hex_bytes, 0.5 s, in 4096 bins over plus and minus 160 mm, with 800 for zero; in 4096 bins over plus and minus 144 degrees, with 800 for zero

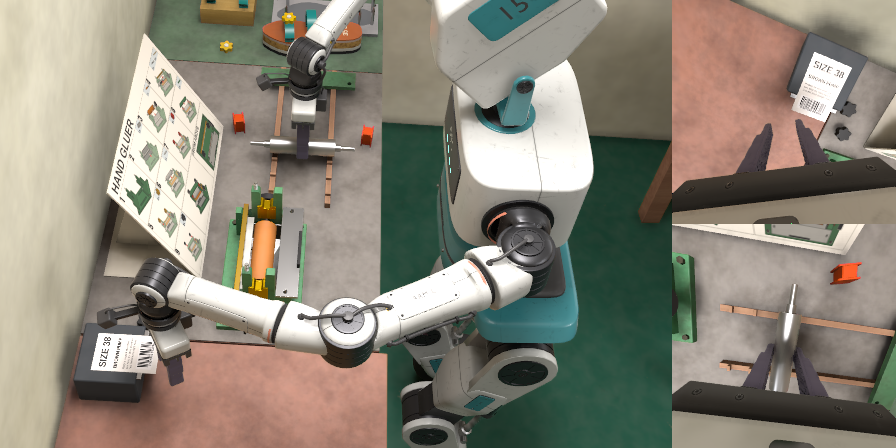R 13 1566 1421, 0 100 0, 4 0 100, 37. L -207 1501 837, 1 100 0, -45 0 89, 43. Base. Camera 1616, 4 79 61, 100 -5 0

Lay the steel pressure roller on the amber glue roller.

8B04413478007FE6C9FFF800800800800800800A98800800800
